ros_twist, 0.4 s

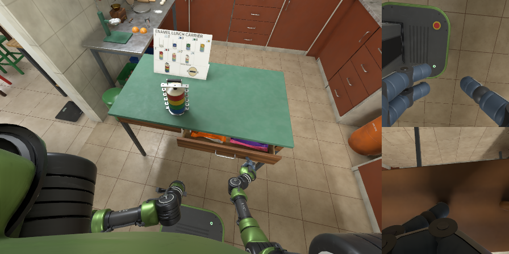R 516 -245 737, 92 -1 -38, 1 100 -1, 0, tips 0 -4 144, 12 -33 60, -12 -33 60. L 202 96 865, 1 0 -100, 100 0 1, 32, tips 0 25 145, 12 -24 147, -12 -24 147. Base. Camera 96 14 1670, 52 11 -85, 21 -98 0

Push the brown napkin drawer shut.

right_twist: {linear: {x: 0.073, y: 0.000, z: -0.001}, angular: {x: 0.00, y: 0.00, z: 0.00}}
right_gripper: {position: 0.000}
right_thumb: {thumb_x: 0.000, thumb_y: 0.000, thumb_z: 0.000}
right_index: {index_x: 0.000, index_y: 0.000, index_z: 0.000}
right_middle: {middle_x: 0.000, middle_y: 0.000, middle_z: 0.000}
left_twist: {linear: {x: 0.001, y: 0.000, z: 0.000}, angular: {x: 0.00, y: 0.00, z: 0.00}}
left_gripper: {position: 0.033}
left_thumb: {thumb_x: 0.000, thumb_y: 0.000, thumb_z: 0.000}
left_index: {index_x: 0.000, index_y: 0.000, index_z: 0.000}
left_middle: {middle_x: 0.000, middle_y: 0.000, middle_z: 0.000}
cmd_vel: {linear: {x: 0.000, y: 0.000}, angular: {z: 0.000}}
